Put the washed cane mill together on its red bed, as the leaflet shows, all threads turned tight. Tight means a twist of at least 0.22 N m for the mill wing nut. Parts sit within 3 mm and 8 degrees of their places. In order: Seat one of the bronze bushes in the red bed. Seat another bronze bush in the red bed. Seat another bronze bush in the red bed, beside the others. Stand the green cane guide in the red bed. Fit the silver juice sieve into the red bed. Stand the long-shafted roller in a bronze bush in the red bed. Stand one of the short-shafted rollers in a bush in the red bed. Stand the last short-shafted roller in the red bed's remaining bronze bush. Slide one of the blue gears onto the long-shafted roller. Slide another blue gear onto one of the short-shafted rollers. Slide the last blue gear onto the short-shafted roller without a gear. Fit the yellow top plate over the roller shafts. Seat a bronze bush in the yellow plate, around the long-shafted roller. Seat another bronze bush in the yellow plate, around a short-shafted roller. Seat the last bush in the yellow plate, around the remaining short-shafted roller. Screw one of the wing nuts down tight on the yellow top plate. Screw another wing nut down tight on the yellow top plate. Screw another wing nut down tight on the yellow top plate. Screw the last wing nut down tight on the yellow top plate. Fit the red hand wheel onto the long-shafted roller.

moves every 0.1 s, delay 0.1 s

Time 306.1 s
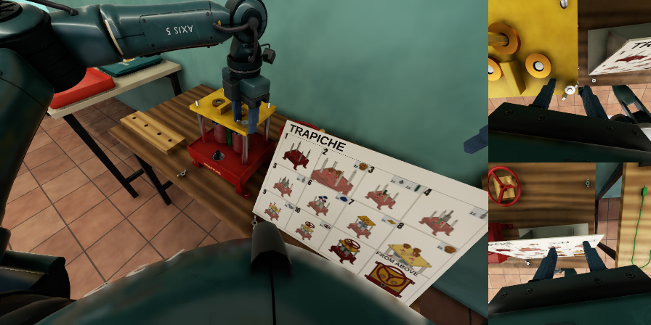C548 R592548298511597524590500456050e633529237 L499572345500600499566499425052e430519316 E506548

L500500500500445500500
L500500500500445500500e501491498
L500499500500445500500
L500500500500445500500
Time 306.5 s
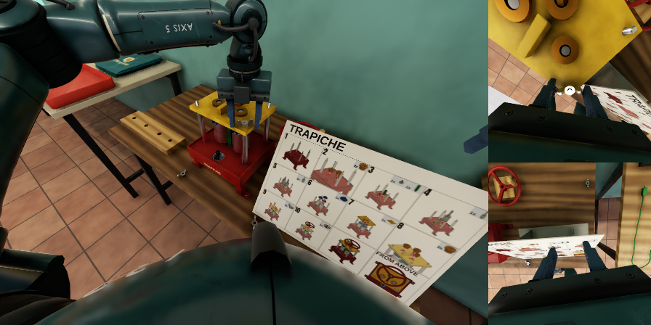C548 R592548298511597524590500456050e633529237 L499572345500600499600500496052e430517316 E506548

L500500500500444500500
L499500500499444500500e501491497
L500500499499445500500
L500500500500445500500
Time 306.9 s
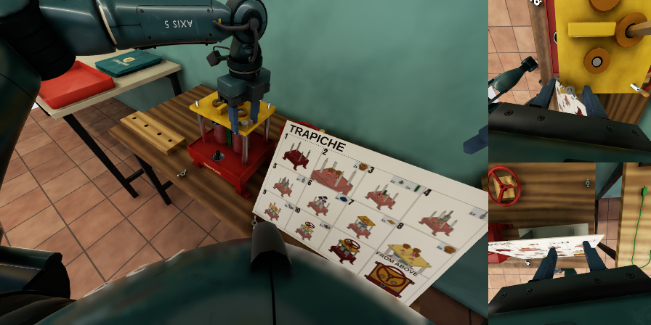C548 R592548298511597524590500456050e633529237 L499572345500600499570501571052e431514315 E506548

L500500500500445500500
L500499500500444500500
L500500499500444501500e503489496
L500500500500445501500
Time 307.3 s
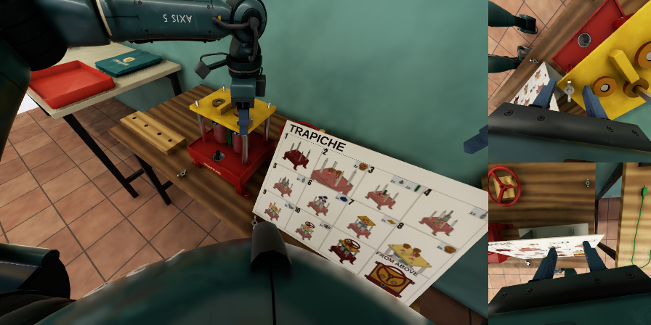C548 R592548298511597524590500456050e633529237 L499572345500600499495501600052e431511314 E506548

L500500500500445500500
L500500500500444500500e503488495
L501500500500445500500
L501499500500445500500
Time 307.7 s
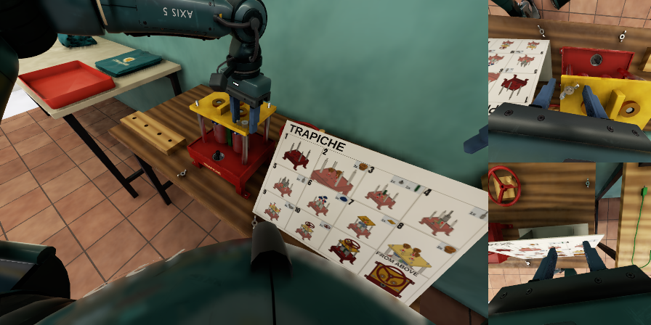C548 R592548298511597524590500456050e633529237 L499572345500600499423501564052e433506312 E506548

L500500500500445500500
L500500500500445500500
L500500499500444500500e508486493
L500500500500444501500
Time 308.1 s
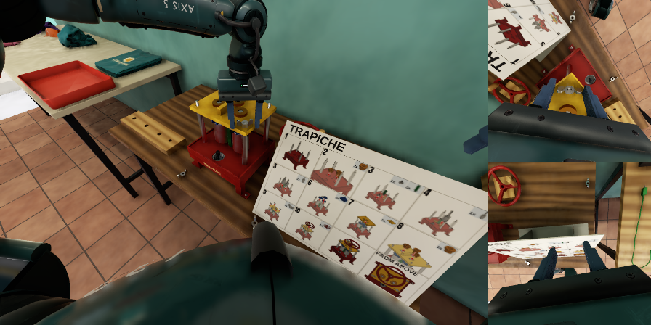C548 R592548298511597524590500456050e633529237 L499572345500600499401500487052e434501310 E506548

L500500500499445501500
L500500500500445500500
L500500500500444500500
L500500500500445500500
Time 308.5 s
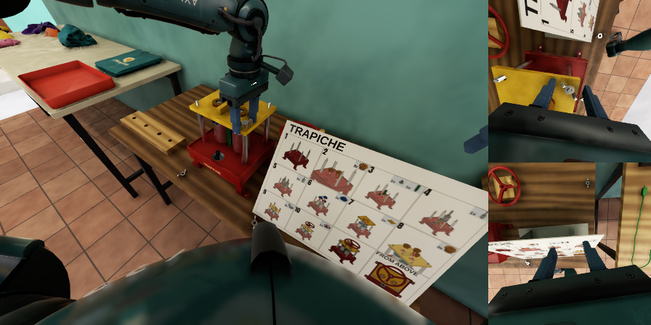C548 R592548298511597524590500456050e633529237 L499572345500600499443499418052e438496307 E506548

L501500500500449500460
L500500500500467500460
L500500500500488500460
L500500500500499500467
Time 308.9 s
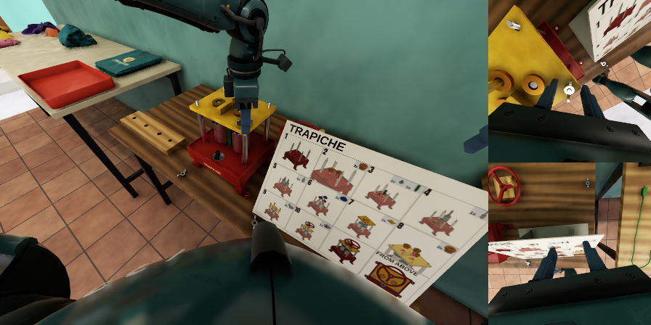C548 R592548298511597524590500456050e633529237 L499572345500600499508499400040e441492304 E506548

L500500500
hold
hold
hold
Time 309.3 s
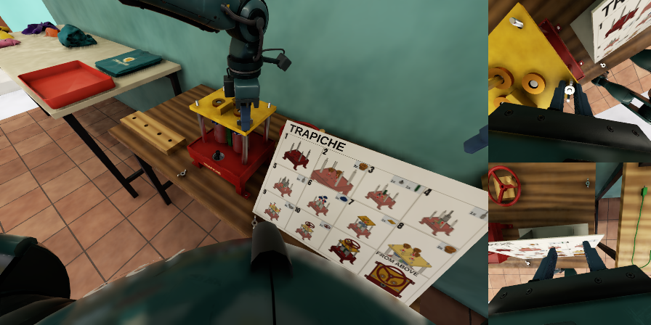C548 R592548298511597524590500456050e633529237 L499572345500600499509499400017e442491304 E506548

L500500500499504500500
L500500500499523500500e497503502
L499500500500543500500
L499500500500553500500
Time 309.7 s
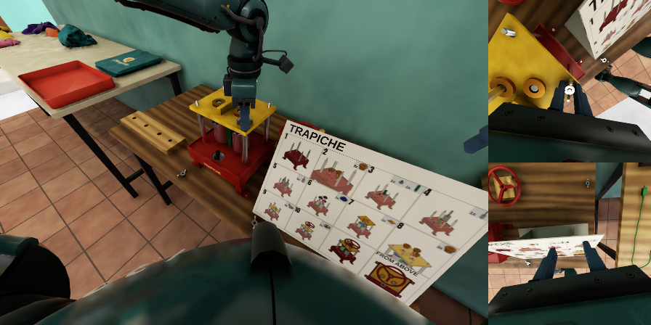C548 R592548298511597524590500456050e633529237 L499572345500600499486499401017e441492305 E506548

L500500500500555500500
L500500500500556499500
L500500499500556499500
L500500499500555500500
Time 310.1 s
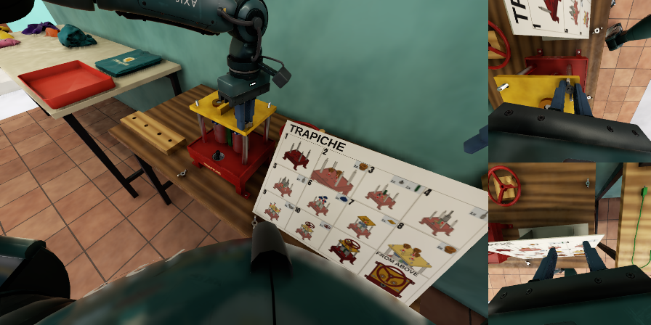C548 R592548298511597524590500456050e633529237 L499572345500600499418499443016e437498308 E506548

L500500499500555500500
L500500499500555499500e495509504
L500500499500556499500
L499500499500556500500
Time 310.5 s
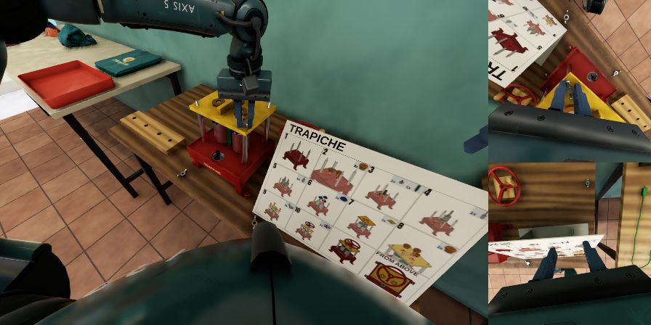C548 R592548298511597524590500456050e633529237 L499572345500600499402500522016e434502310 E506548

L499500499500555500500
L499500499500555500500
L499500499500555500500
L499500500500556500500e497508503
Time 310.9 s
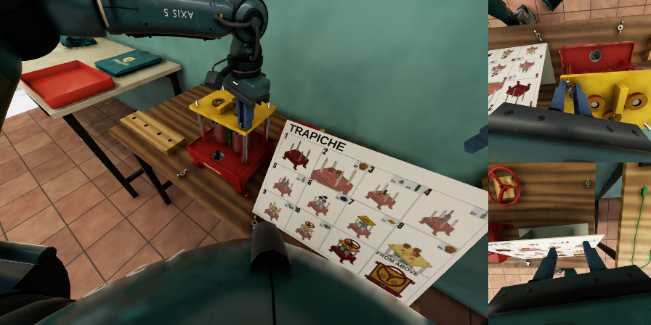C548 R592548298511597524590500456050e633529237 L499572345500600499450500587016e432507313 E506548

L499500500500555500500
L498500500500555500500
L498500500500556500500
L498500500500556500500e498508503
